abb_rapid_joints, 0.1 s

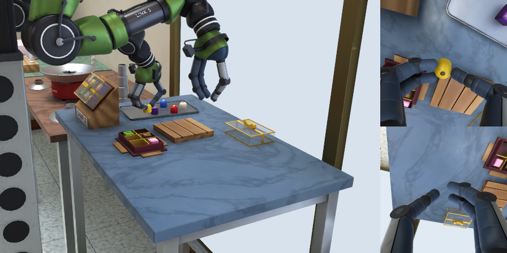R joints -4 -21 130 -38 -95 -114, 342 -269 202, 0 0 -100, -34 94 0, 12, tips 0 -15 145, 12 14 147, -12 14 147. L joints -40 -20 107 -34 -67 -117, 329 84 66, -4 0 -100, 96 26 -3, 19, tips 0 19 129, 12 -17 131, -12 -17 131. Torso joints 831. Base. Camera -205 -1165 490, 46 82 -34, 88 -48 2
T_ROB_R: MoveAbsJ [-4.3,-20.9,130.0,-38.4,-94.9,-113.8], vmax, fine, tool0;
T_ROB_R: g_MoveTo 12.5;
T_ROB_R: Set_thumb [0.0,-15.4,145.4];
T_ROB_R: Set_index [11.5,14.1,146.6];
T_ROB_R: Set_middle [-11.5,14.3,146.5];
T_ROB_L: MoveAbsJ [-39.7,-20.4,107.2,-33.7,-67.0,-117.4], vmax, fine, tool0;
T_ROB_L: g_MoveTo 18.8;
T_ROB_L: Set_thumb [0.0,18.9,129.4];
T_ROB_L: Set_index [11.5,-17.0,131.2];
T_ROB_L: Set_middle [-11.5,-17.1,130.9];
Set_torso [831.1];
Set_base [0.0,0.0,0.0];

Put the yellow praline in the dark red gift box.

T_ROB_R: g_MoveTo 12.3;
T_ROB_R: Set_thumb [0.0,-15.4,145.3];
T_ROB_R: Set_index [11.5,13.8,146.5];
T_ROB_R: Set_middle [-11.5,13.9,146.5];
T_ROB_L: MoveAbsJ [-54.1,-19.0,105.5,-34.4,-68.5,-113.5], vmax, fine, tool0;
T_ROB_L: g_MoveTo 17.0;
T_ROB_L: Set_thumb [0.0,17.6,129.0];
T_ROB_L: Set_index [11.5,-16.7,130.3];
T_ROB_L: Set_middle [-11.5,-15.6,130.9];
Set_base [-0.1,0.0,0.0];
